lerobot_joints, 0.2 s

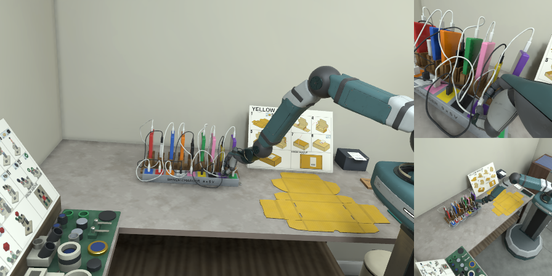R joints 56 73 80 -21 39, 473 -556 47, 47 -2 -88, 6 -100 5, 4, tips 20 32 108, 18 57 110, 6 45 62. Torso joints 767. Base. Camera 718 732 707, -12 -92 -37, -99 9 10
{"j1.pos": 56.1, "j2.pos": 72.5, "j3.pos": 80.2, "j4.pos": -20.5, "j5.pos": 39.4, "grip.pos": 4, "thumb_x.pos": 20.2, "thumb_y.pos": 32.0, "thumb_z.pos": 107.9, "index_x.pos": 18.4, "index_y.pos": 57.3, "index_z.pos": 110.5, "middle_x.pos": 6.2, "middle_y.pos": 45.3, "middle_z.pos": 62.3, "t1.pos": 767.4, "forward.pos": 0.0, "left.pos": 0.0, "turn_left.pos": 0.0}

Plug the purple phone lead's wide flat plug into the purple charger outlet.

{"j1.pos": 56.1, "j2.pos": 73.2, "j3.pos": 79.9, "j4.pos": -20.8, "j5.pos": 39.4, "grip.pos": 0, "thumb_x.pos": 21.1, "thumb_y.pos": 60.7, "thumb_z.pos": 86.1, "index_x.pos": 25.5, "index_y.pos": 26.9, "index_z.pos": 83.5, "middle_x.pos": 6.2, "middle_y.pos": 45.4, "middle_z.pos": 62.4, "t1.pos": 767.1, "forward.pos": 0.0, "left.pos": 0.0, "turn_left.pos": 0.0}
